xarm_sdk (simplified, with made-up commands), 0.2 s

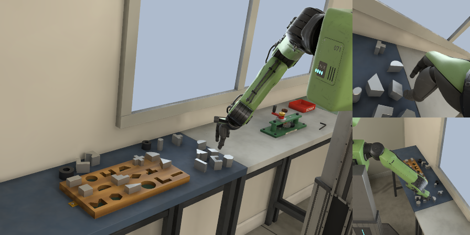R 95 -515 68, 1 -15 -99, -27 -95 14, 21, tips 15 22 124, 15 72 125, 6 44 74, -10 40 66. Camera 940 859 786, -40 -84 -37, -92 38 12
arm.set_servo_cartesian([94.6, -515.1, 67.6, 172.0, -2.8, -15.3])
arm.set_gripper_position(189)
arm.move_thumb(14.8, 21.7, 124.1)
arm.move_index(15.0, 72.4, 125.2)
arm.move_middle(6.2, 43.6, 74.2)
arm.move_ring(-9.8, 40.3, 65.7)

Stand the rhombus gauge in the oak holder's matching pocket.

arm.set_servo_cartesian([112.2, -511.7, 53.5, 172.7, -2.0, -15.9])
arm.set_gripper_position(191)
arm.move_thumb(15.0, 21.4, 124.1)
arm.move_index(14.8, 72.5, 125.1)
arm.move_middle(6.1, 44.0, 73.5)
arm.move_ring(-9.8, 40.3, 65.8)
